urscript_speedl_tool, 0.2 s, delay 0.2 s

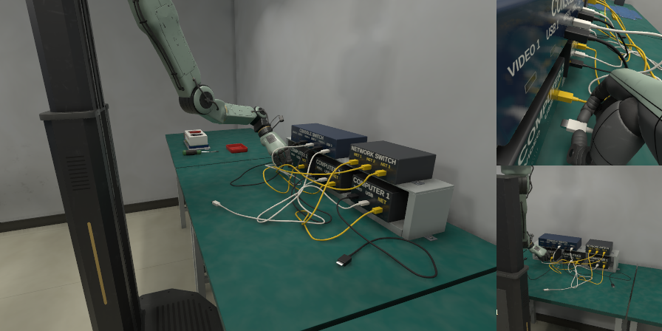R 166 371 1156, 40 91 8, 18 1 -98, 2, tips 21 41 128, 24 70 131, 8 54 75, -14 52 67. Base. Camera 1211, -1 30 95, 100 2 0

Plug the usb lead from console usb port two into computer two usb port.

speedl(in_tool([0.001, -0.001, 0.002, 0.00, 0.00, 0.00]), a=5)
rq_move(255)
set_thumb([0.000, -0.020, 0.010])
set_index([-0.005, 0.020, 0.010])
set_middle([0.000, 0.000, 0.000])
set_ring([0.000, 0.000, 0.000])
set_base([0.000, 0.000, 0.00])
